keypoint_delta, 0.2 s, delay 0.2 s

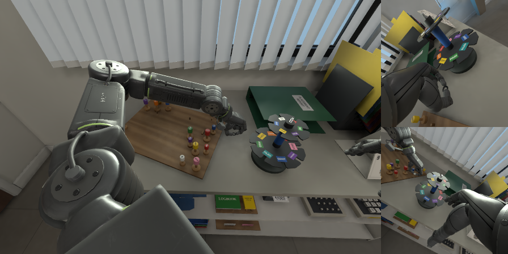R 379 307 175, -18 98 1, 8 1 100, 81, tips 13 -10 103, 18 89 104, 3 90 105, -11 90 102, -24 88 86. L 172 460 419, 5 100 1, -98 5 -20, 5, tips 15 -26 90, 16 -49 92, 6 -38 53, -8 -36 48, -18 -34 43. Base. Head 49 45. Camera 554, 0 71 71, 100 0 0

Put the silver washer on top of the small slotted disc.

R500500500t500500500 L525426495499500498489501496t501495498i501505497m500500500r500501501l501501501 B500500500 E499500
